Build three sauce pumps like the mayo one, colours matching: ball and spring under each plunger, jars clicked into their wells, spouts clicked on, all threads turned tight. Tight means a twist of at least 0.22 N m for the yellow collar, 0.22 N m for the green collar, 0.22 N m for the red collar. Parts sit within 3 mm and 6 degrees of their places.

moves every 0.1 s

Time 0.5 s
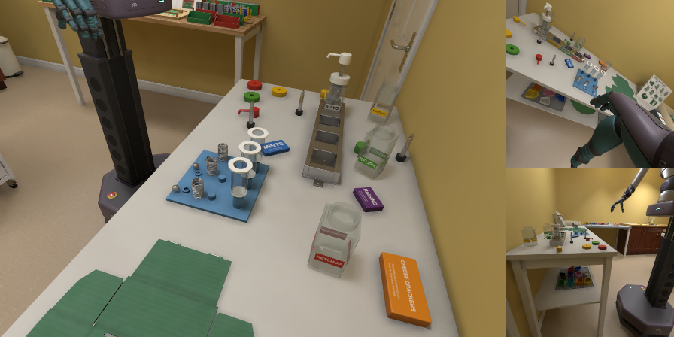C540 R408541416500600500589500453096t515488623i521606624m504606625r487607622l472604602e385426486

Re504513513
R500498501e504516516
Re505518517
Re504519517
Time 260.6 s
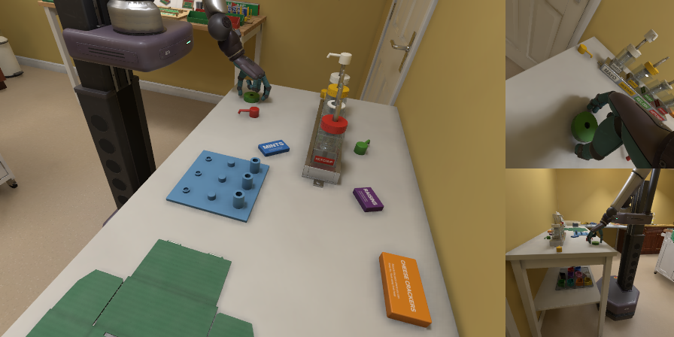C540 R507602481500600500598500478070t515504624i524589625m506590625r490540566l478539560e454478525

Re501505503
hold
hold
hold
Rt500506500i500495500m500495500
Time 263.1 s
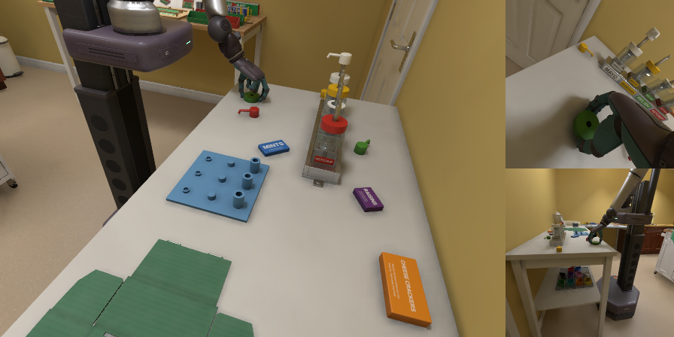C540 R507603481500600500598500478051t515513625i524580626m506580626r490541557l479540552e458476522

Rt501505499i499498499r500500502l500500502e522482473
Rr500500502e523483471
Rt500505500m500498500r500499502l500500502e523484469
Ri500498500r500500502e524485467
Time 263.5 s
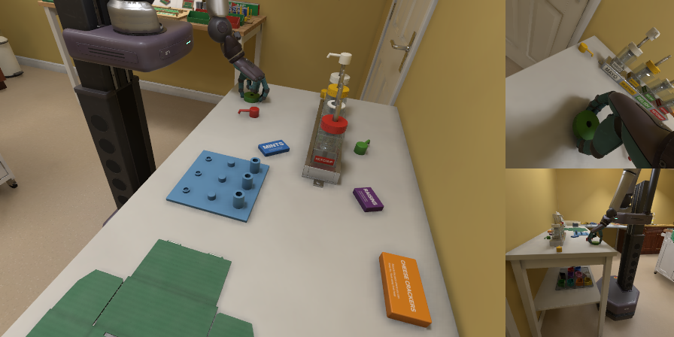C540 R507603481500600500598500478052t515513624i523580625m506580625r490541560l478541554e466470513

Rt500504500l501499502e523486466
Re523487464
Rr500500501e523489463
Re524491461
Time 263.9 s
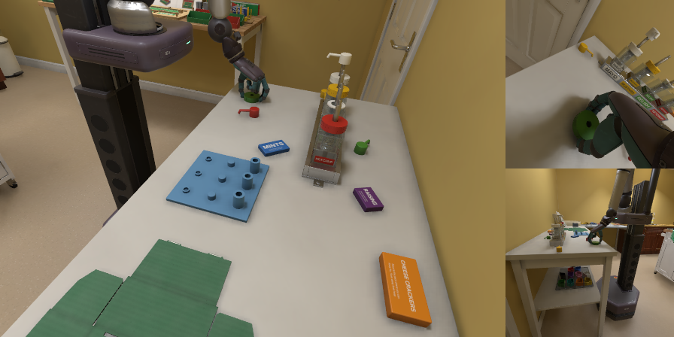C540 R507603481500600500598500478052t515513624i524580625m506580626r490541561l479540556e474466502

Re524493460
Re523495458
Re523497457
Re522499455
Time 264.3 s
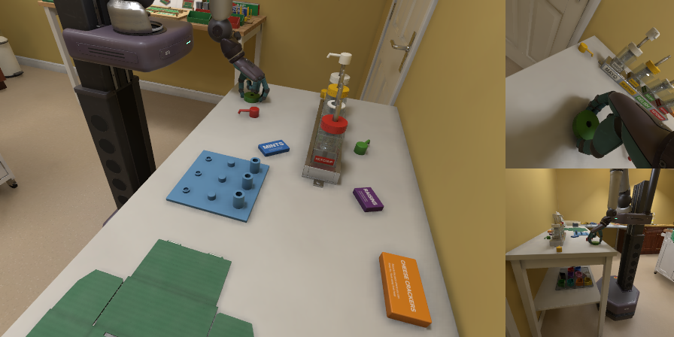C540 R507603481500600500598500478052t515513624i524580625m506580626r490541561l479540556e482464489

R499499499500500500500e522501454
R499497499e516500458
R499488498e500490472
R500477495
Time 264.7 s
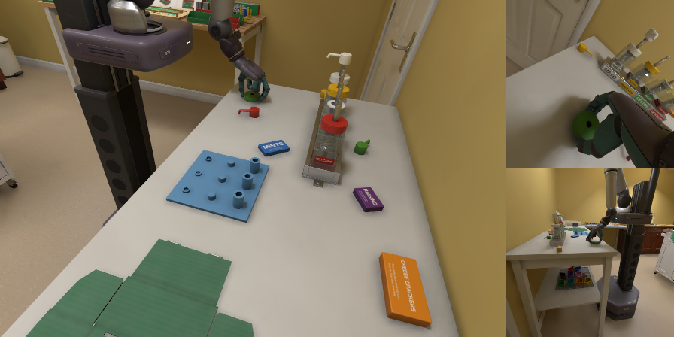C540 R508601480500600500598500478052t515513624i524580625m506580626r490541561l479540556e488464476

R503461488500498500500
R505450480500496500500
R508441472500494500500
R508437467500493500500
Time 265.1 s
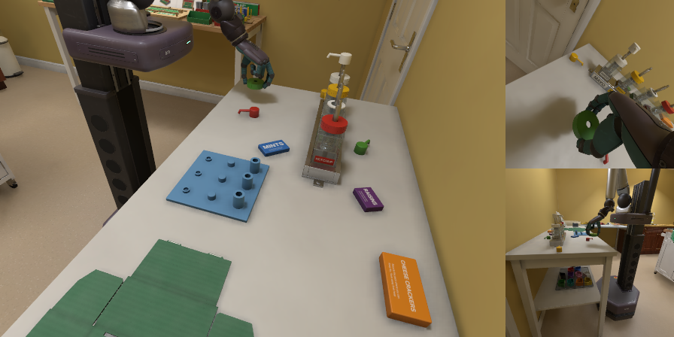C540 R510586474500600500598500483052t515513624i524580625m506580626r490541561l479540556e473450468

R509436465500492500500
R508438466500492500500
R508444470500493500500
R508451473500493500500
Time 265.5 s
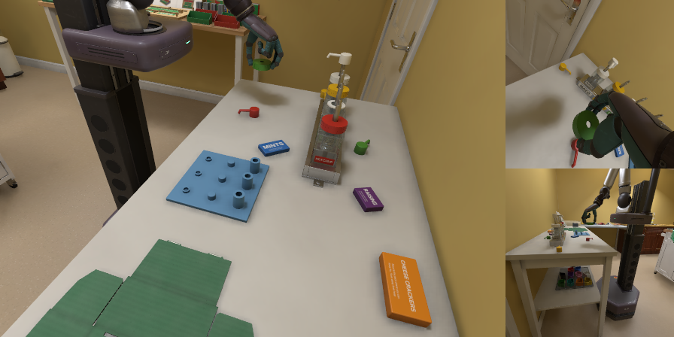C540 R513566464500600500600500491052t515513624i524580625m506580626r490541561l479540556e447438459

R507458476500493500500
R508467479501492500500
R508474480500491500500
R509480481500490500500
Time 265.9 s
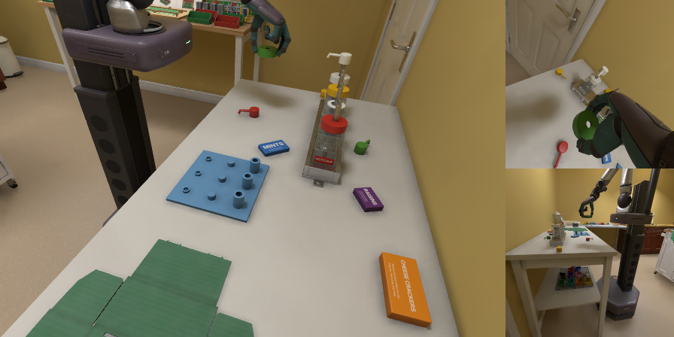C540 R516556457499600500600501500052t515513624i524580625m506580626r490541561l479540556e434436457

R510482482500489499500
R510483483500489499500
R513484480500484499500
R519486474500475500500
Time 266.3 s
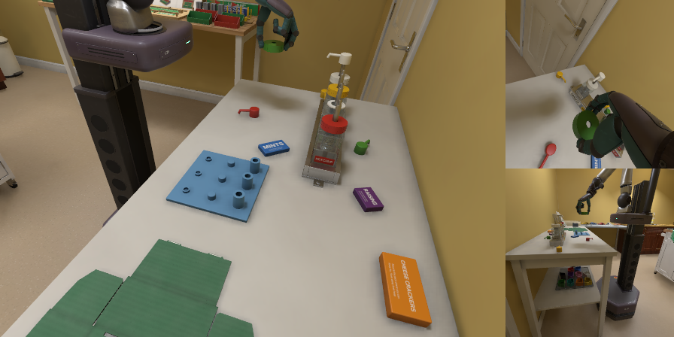C540 R520551452500600500599500512052t515513624i524580625m506580626r490541561l479540556e433435455

R526490467500467500500e536505481
R534493460500458500500
R540495454501450499500
R543497449501443499500
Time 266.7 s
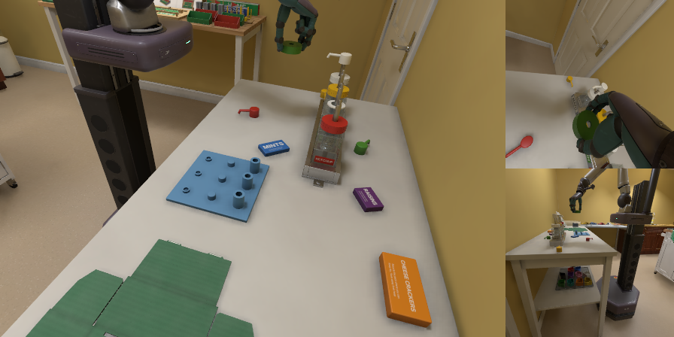C540 R531548442500600499586501552052t515513624i524580625m506580626r490541561l479540556e448438448

R544498447501440499500
R543499447501440500500
R542499449500442500500
R539499452500446500500
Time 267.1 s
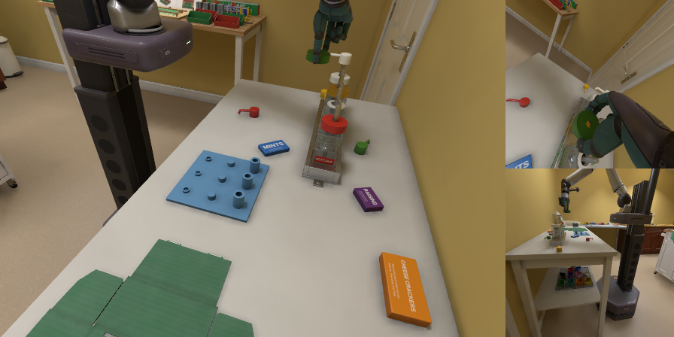C540 R548548424500600500528500596052t515513624i524580625m506580626r490541561l479540556e472451432

R536498456500450500500
R533499461500455500500e554569472
R525506470500465500500
R517513480500476500500
